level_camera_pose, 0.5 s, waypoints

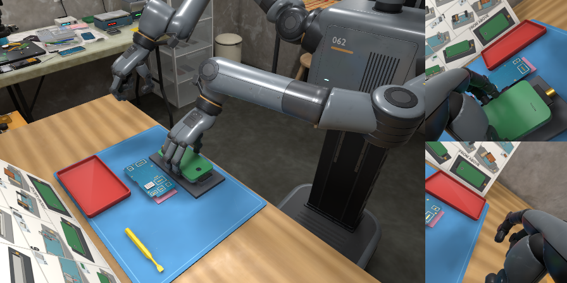R -221 425 763, 0 100 1, -83 1 -55, 30, tips 17 15 108, 27 78 109, 6 44 75, -13 40 67. L -74 510 604, -5 100 6, 73 0 68, 66, tips 17 -7 124, 28 -90 125, 6 -91 124, -17 -91 121. Camera 1355, 0 61 79, 100 1 0
R445606441500600501417501445030t500500500i500500500m500500500r500500500 L481628401495600506573500568066t500500500i500500500m500500500r500500500

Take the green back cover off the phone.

R445606441500600501417500445030r500500499 L482624401495600505573500568051t502473497i499516500m500510499r500506500
